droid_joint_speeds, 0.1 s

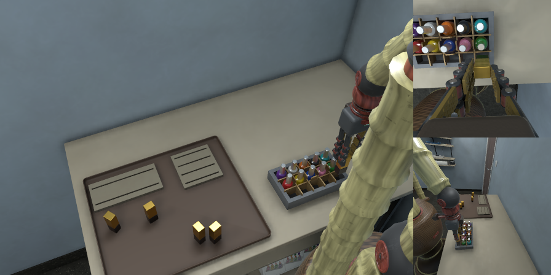R joints 4 -5 37 115 0 32 -25, 426 -27 149, 0 0 -100, 36 -93 0, 27. Torso joints 254. Base. Camera -234 344 1011, 65 2 -76, -1 -100 -3

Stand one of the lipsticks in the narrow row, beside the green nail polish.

[0.03, 0.02, 0.01, -0.01, 0.06, -0.01, -0.13, 0.85, 0.000, 0.000, 0.000, 0.00]
